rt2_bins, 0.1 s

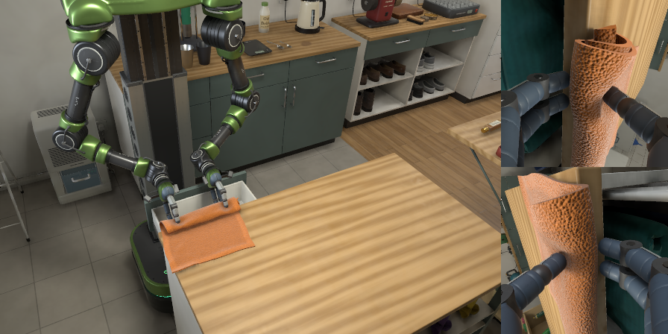R 378 -109 811, 84 -1 -54, -54 0 -84, 30, tips 0 -25 146, 12 21 147, -12 21 147. L 381 81 810, 84 -1 -54, 54 0 84, 29, tips 0 25 145, 12 -21 147, -12 -21 146. Base. Camera 1425 -376 1901, -69 37 -62, 46 89 2

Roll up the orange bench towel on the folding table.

0 129 128 129 128 129 128 213 128 129 128 128 126 128 128 126 128 129 128 129 128 130 128 213 128 127 128 128 130 128 128 130 128 128 128 128
